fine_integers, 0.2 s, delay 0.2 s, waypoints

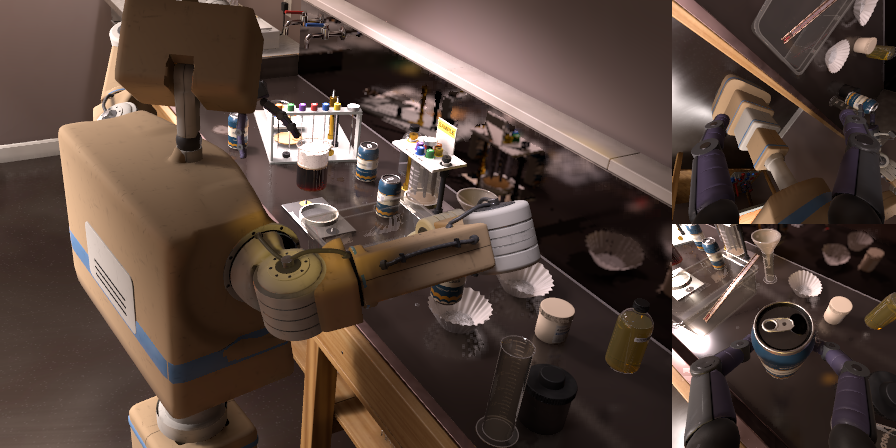R 541 -74 259, 71 38 -59, 47 -88 -1, 56, tips 0 -38 146, 0 35 146. L 408 422 354, 17 -50 -85, 54 -67 50, 126, tips 0 74 146, 0 -74 147. Base. Camera -408 -916 1059, 53 68 -50, 81 -58 7
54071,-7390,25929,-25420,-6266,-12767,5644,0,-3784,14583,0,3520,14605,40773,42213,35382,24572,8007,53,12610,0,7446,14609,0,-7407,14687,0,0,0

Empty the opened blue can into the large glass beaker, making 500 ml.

54082,-7498,25911,-25429,-6267,-12762,4278,0,-1573,14092,0,265,13628,40787,42086,35419,24597,8005,74,12610,0,7456,14602,0,-7373,14700,-599,-1470,-9
